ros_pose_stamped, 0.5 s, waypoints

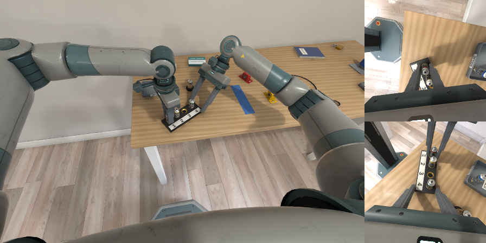R 572 -150 25, -27 48 -84, 87 49 0, 70. L 511 -14 33, 1 0 -100, 95 32 1, 28. Camera 127 -12 552, 56 -9 -82, -15 -99 0
right_pose: {position: {x: 0.5725, y: -0.1495, z: 0.0252}, orientation: {x: -0.484, y: -0.827, z: -0.146, w: 0.246}}
right_gripper: {position: 0.0696}
left_pose: {position: {x: 0.5115, y: -0.0141, z: 0.0332}, orientation: {x: 0.584, y: 0.812, z: 0.003, w: 0.002}}
left_gripper: {position: 0.0280}

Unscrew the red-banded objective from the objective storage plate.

right_pose: {position: {x: 0.5719, y: -0.1498, z: 0.0212}, orientation: {x: -0.484, y: -0.827, z: -0.144, w: 0.246}}
right_gripper: {position: 0.0595}
left_pose: {position: {x: 0.5114, y: -0.0140, z: 0.0322}, orientation: {x: 0.622, y: 0.783, z: 0.002, w: 0.001}}
left_gripper: {position: 0.0000}
